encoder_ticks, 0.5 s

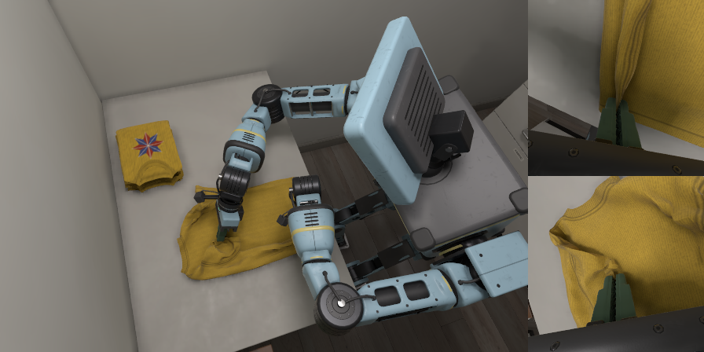R joints 97 32 -69 97 65 -69 68, 596 -74 28, 32 39 -87, -8 -90 -43, 3. L joints 119 0 -98 105 97 -100 105, 330 -7 31, -13 34 -93, -4 -94 -34, 3. Torso joints 337. Base. Camera 646 233 1053, -21 -40 -89, -95 30 8
3148,2410,1260,3146,2788,1264,2825,3,3396,2051,930,3241,3154,906,3238,3,337,0,0,2048

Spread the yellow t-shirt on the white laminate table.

3149,2411,1262,3130,2795,1269,2807,0,3403,2045,922,3237,3159,916,3237,0,338,0,0,2048
